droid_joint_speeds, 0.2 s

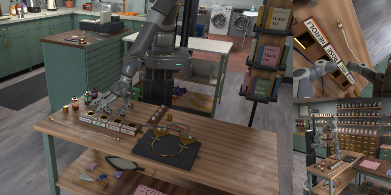R joints -2 39 -32 121 44 10 -10, 518 -285 102, 19 -32 -93, 49 -79 37, 22, tips 0 -24 158, 30 122 159, 0 21 160, -30 124 157. Torso joints 858. Base. Camera 1697 -201 746, -90 6 -42, 5 100 5

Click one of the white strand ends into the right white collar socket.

[0.89, -0.06, 0.42, -0.16, 0.40, 0.08, -1.41, 0.85, 0.000, 0.000, 0.000, 0.000, 0.000, 0.000, 0.000, 0.000, 0.000, 0.000, 0.000, 0.000, 0.003, 0.000, 0.000, 0.00]
